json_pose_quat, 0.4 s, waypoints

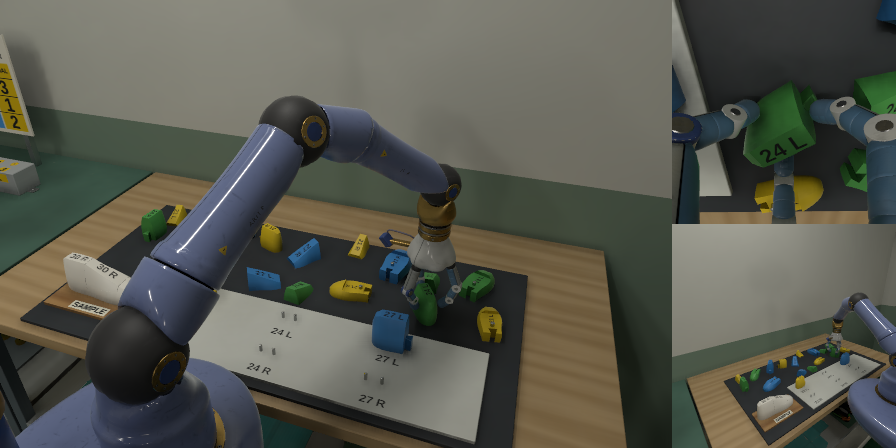R 562 -251 53, 0 1 -100, 86 -52 -1, 46, tips 0 -31 146, 27 16 146, -27 15 147. Base. Camera -283 -368 731, 80 29 -52, 34 -94 0
{"arm": {"position": [0.562, -0.251, 0.053], "rotation": [0.004, -0.871, -0.491, -0.001], "gripper": 0.046, "thumb": [0.000, -0.031, 0.146], "index": [0.027, 0.016, 0.146], "middle": [-0.027, 0.015, 0.147]}, "base": [0.000, 0.000, 0.000]}

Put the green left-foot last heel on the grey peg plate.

{"arm": {"position": [0.561, -0.251, 0.052], "rotation": [0.004, -0.869, -0.494, -0.001], "gripper": 0.023, "thumb": [0.000, -0.021, 0.144], "index": [0.017, 0.010, 0.144], "middle": [-0.015, 0.008, 0.143]}}
